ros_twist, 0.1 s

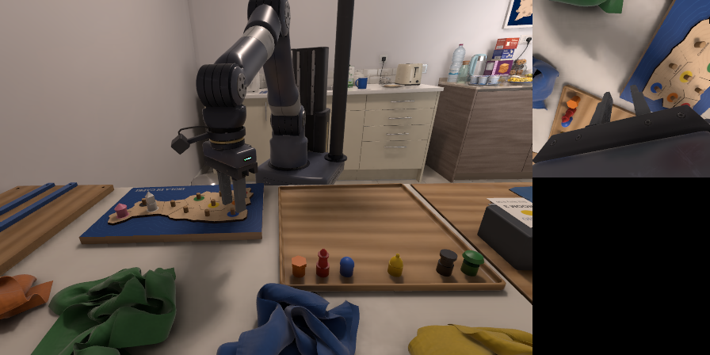R 568 103 913, 0 -1 -100, -32 -95 1, 35. Base. Camera 944 394 1170, -80 -45 -40, -47 88 -4

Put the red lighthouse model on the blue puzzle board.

twist: {linear: {x: 0.005, y: 0.243, z: 0.001}, angular: {x: -0.02, y: 0.01, z: -0.08}}
gripper: {position: 0.035}
cmd_vel: {linear: {x: 0.000, y: 0.000}, angular: {z: 0.00}}
